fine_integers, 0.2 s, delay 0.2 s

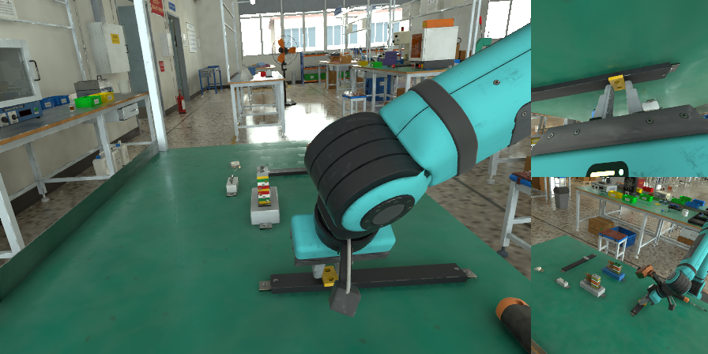R 717 -29 26, 14 -55 -82, 97 24 0, 21. Base. Camera 714 396 314, 18 -93 -33, -98 -17 -6
71716,-2932,2603,16168,20593,-5058,2148,0,0,0

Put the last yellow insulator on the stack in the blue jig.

71478,-3887,7418,16166,20598,-5071,1548,2,-1,0
